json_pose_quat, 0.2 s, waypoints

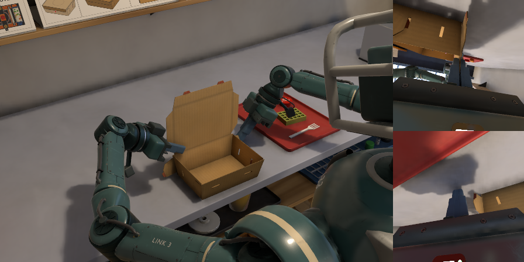R 614 -191 19, 17 52 -84, -96 29 -1, 0. L 594 33 78, -3 -85 -53, 100 -4 -1, 1. Base. Camera -258 570 789, 69 -48 -55, -57 -82 0
{"right": {"position": [0.614, -0.191, 0.019], "rotation": [0.233, -0.570, 0.770, 0.166], "gripper": 0.000}, "left": {"position": [0.594, 0.033, 0.078], "rotation": [0.335, 0.629, 0.608, -0.351], "gripper": 0.001}, "base": [0.000, 0.000, 0.000]}

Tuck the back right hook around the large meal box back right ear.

{"right": {"position": [0.606, -0.178, 0.022], "rotation": [0.233, -0.570, 0.771, 0.166]}, "left": {"position": [0.595, 0.032, 0.078], "rotation": [0.333, 0.625, 0.609, -0.357], "gripper": 0.000}}
